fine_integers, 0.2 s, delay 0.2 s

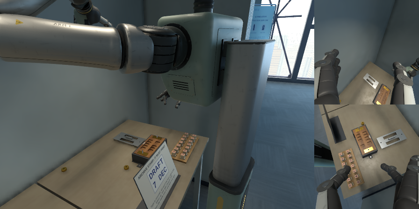R 332 -217 1031, 5 55 -83, 99 -12 -2, 74, tips 0 -49 145, 23 101 131, 0 43 147, -23 101 131. L 491 135 1457, 67 -60 -43, -67 -74 -1, 126, tips 0 76 145, 23 -74 147, 0 -74 147, -23 -74 147. Base. Camera -237 598 1423, 59 -71 -37, -77 -63 -3
33176,-21684,103050,-20111,-17700,-5867,7400,0,-4910,14513,2303,10081,13086,0,4260,14681,-2303,10081,13086,49104,13484,145727,22149,-8567,14079,12610,0,7575,14485,2303,-7410,14652,0,-7410,14652,-2303,-7410,14652,0,0,0

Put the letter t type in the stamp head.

26052,-19700,97170,-18924,-19870,-4642,7476,0,-4669,14533,2303,10322,12844,0,4572,14658,-2303,10322,12844,49124,13489,145754,22139,-8565,14094,12610,0,7575,14485,2303,-7410,14652,0,-7410,14652,-2303,-7410,14652,0,4,0
